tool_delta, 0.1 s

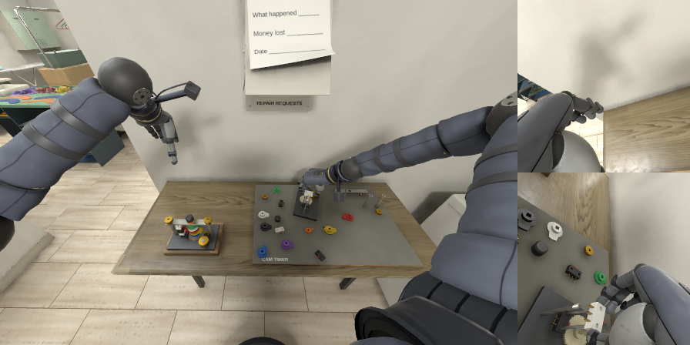R 209 523 493, 9 97 24, -90 -3 43, 29, tips 16 24 124, 21 69 126, 4 67 125, -12 63 122, -28 64 109. L -243 268 421, 0 100 0, 35 0 -94, 96, tips 15 12 123, 21 -106 124, 4 -106 125, -13 -107 122, -28 -104 102. Base. Camera 1511, 0 65 76, 100 0 0

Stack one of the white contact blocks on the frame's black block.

R500501501500502500485t500502500i500496499m500500499r500500500l500500500 L500500500 B500500500
